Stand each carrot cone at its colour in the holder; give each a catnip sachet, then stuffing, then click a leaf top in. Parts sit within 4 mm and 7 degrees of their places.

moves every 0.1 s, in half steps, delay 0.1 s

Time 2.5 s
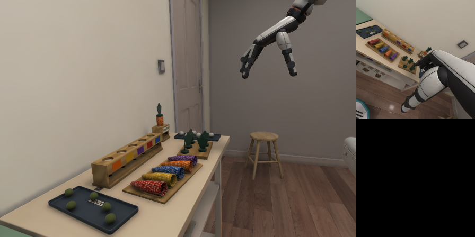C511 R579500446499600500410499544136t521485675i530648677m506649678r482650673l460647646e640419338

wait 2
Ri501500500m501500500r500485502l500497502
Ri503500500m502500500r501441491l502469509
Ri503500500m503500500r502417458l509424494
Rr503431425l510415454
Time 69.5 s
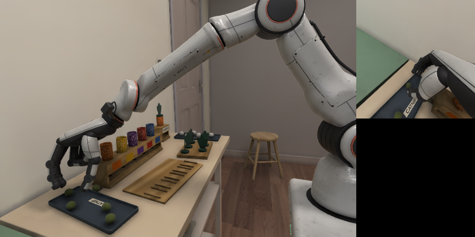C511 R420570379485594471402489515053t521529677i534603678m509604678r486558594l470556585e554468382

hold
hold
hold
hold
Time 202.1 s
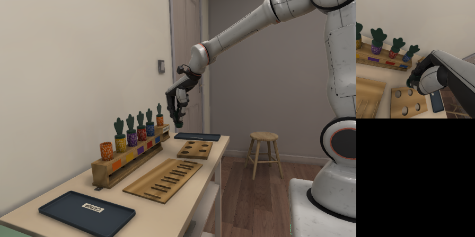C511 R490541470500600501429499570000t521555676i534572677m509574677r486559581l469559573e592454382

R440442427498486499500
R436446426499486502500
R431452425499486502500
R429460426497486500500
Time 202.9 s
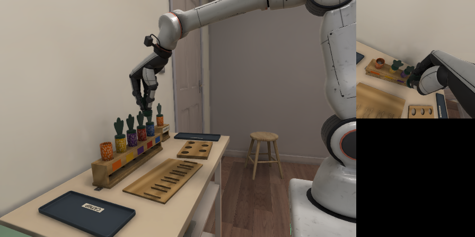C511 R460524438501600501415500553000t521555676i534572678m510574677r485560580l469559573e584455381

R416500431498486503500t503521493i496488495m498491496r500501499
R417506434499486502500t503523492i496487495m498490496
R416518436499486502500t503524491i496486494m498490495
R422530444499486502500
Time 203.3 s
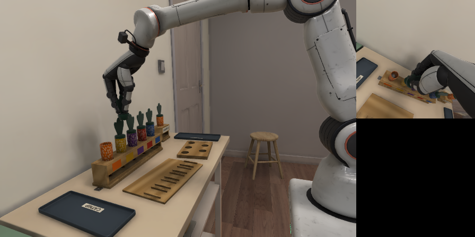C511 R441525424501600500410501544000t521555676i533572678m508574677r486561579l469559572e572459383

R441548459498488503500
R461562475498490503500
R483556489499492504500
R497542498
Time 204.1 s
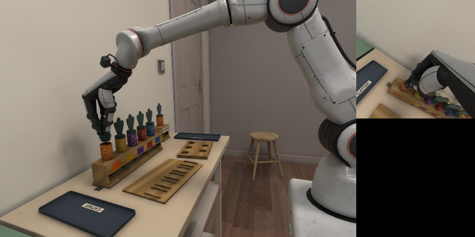C511 R431540417500600500407500537000t521554676i533572678m508574677r486561579l469559572e564463383

hold
Rt502517494i497491496
hold
R503498502
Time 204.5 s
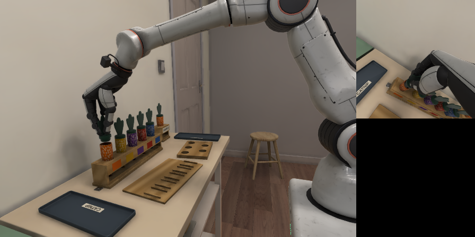C511 R431540417500600500407500537000t521554676i533572678m509574677r486561579l469559572e564463383

hold
hold
hold
R503502500499504502500
R500508500498510503500
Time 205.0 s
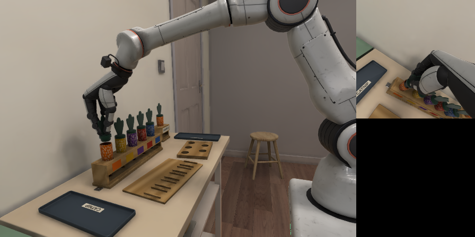C511 R431540417499600499408500538000t521554676i533572678m509574677r486561579l469559572e564463383

R502514501498510503500
R503518500497508500500
R504518501
R504516501
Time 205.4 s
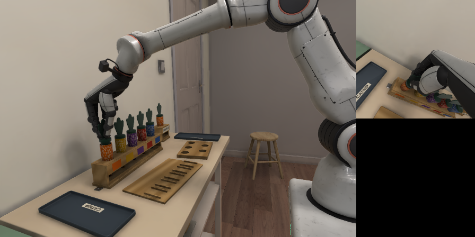C511 R431544417499600497410500543000t521554676i533572678m509574677r486561579l469559572e564463383

R504516501
R503514500
R503516500t502518494i498489496m499493497
R503520500500500500500t503520493i498488495m499492496
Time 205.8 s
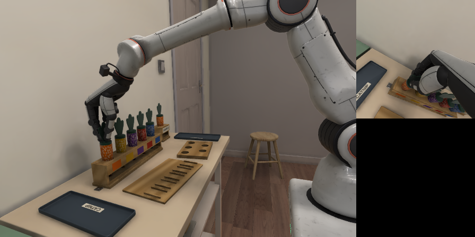C511 R431546417498600498410499543000t521554676i533572678m509574677r486561579l469559572e563463383

Rt503523491i497487494m499490495
R504518501t503525490i496488495
R504508501
R504496501m498490495
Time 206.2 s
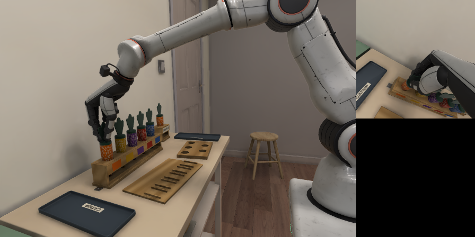C511 R431546417498600498410499543000t521555676i533572678m510574677r486561579l469559572e563463383

R503486500
R503478500
R503480500t502518494i498490496m500493496
Rt502516494i498491496
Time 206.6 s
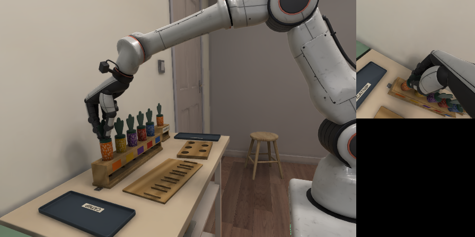C511 R432543417498600498410499543000t521555676i533573678m509574677r486561579l469559572e564462383

hold
hold
hold
hold
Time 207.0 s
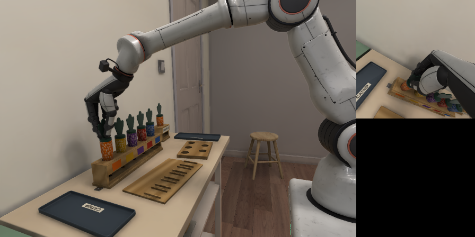C511 R432543417498600498410499543000t521554676i533573678m509574677r486561579l469559572e564462383

R502502501500502500500
R502508501
R502510501499502502500
R502510501
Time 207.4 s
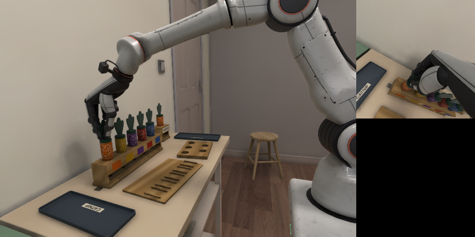C511 R431545417498600497411499545000t521554676i533573678m509574677r486561579l469559572e564463383

hold
hold
hold
R503498500t501513496i499494498m499495498
R503500500t500504499i500498499m500498499
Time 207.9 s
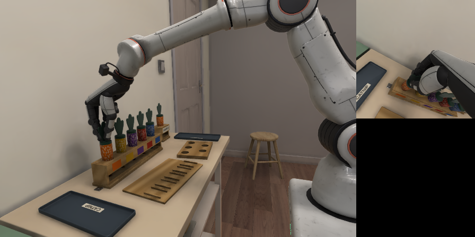C511 R431545417498600497411499545000t521554676i533573678m509574677r486561579l469559572e564463383

Rt500499500i500501500m500501500
R502496501t500499500m500501500
Rt500498500i499502500m500502500
R503494500t500498500i500502500m500502500
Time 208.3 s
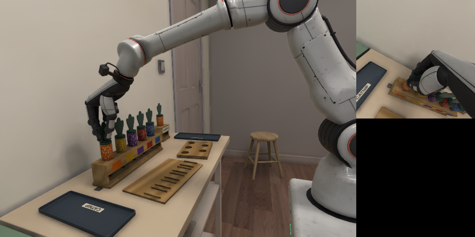C511 R431545417498600497411499545002t521552676i533574678m509576677r486561579l469559572e564463383

R503492500t500494500i500507500m500507500r500499502l500499502
R503484500t500489500i500512499m500513500
R502466501t500485500i500519500m500517501r500497508l501497507
R504444501i501516501m500514501r500498505l501498505
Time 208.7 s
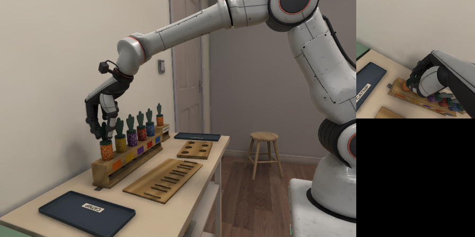C511 R431542417498600497411499545026t521541676i533587677m509589677r486559583l469557575e564462383

R511418499t500495501i501510501r500496506l501497505
R521398493r500497505l501498504
R542400482
R563418476r500500503l501500502
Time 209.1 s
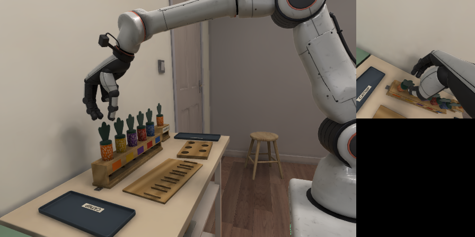C511 R436523415497600497411499545040t521536677i534597678m509597678r486555590l470554582e570459381

R574436471r500501502l500501502
R572452470498500499500r500501502
R557468476r500501502l500501502
R542478485
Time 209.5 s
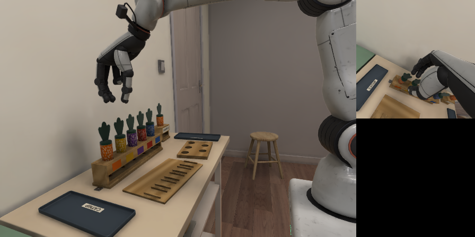C511 R450511409496600497411498545040t521536677i534597678m509597678r486556593l469555584e585455377

R522492492
hold
hold
R502498501
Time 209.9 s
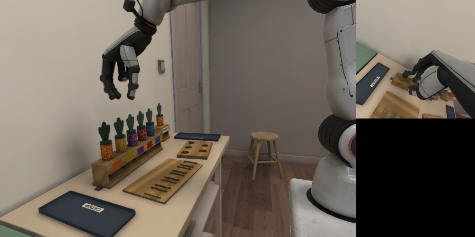C511 R452511408497600497411499545040t521536677i534597678m509597678r486557593l470555585e587455376

hold
hold
hold
hold
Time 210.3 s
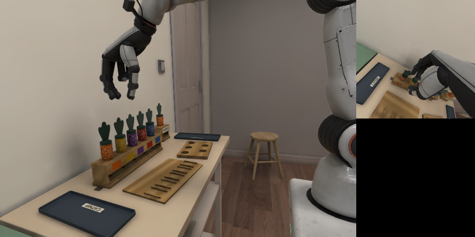C511 R452511408498600497411499545040t521536677i534597678m509597678r486557593l470555585e587455376

hold
hold
hold
hold
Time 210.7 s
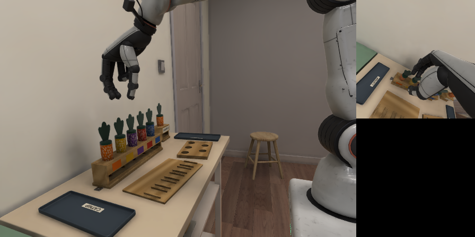C511 R452511408498600497411499545040t521536677i534597678m509597678r486557593l470555585e587455377

done
